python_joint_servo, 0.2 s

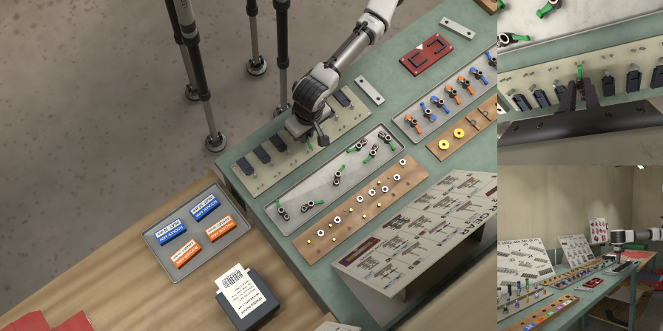R joints -62 87 93 126 -86 -90 -77, 627 -7 911, -1 0 -100, 23 -97 0, 16. Torso joints 681. Base. Camera 1161 -326 2236, -36 10 -93, 40 92 -5
arm.servo_j([-1.085, 1.514, 1.618, 2.200, -1.504, -1.567, -1.347])
arm.gripper.move(0.016)
torso.move(0.681)
base.move(0.000, 0.000, 0.000)

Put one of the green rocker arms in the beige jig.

arm.servo_j([-1.085, 1.499, 1.642, 2.196, -1.478, -1.556, -1.345])
arm.gripper.move(0.009)
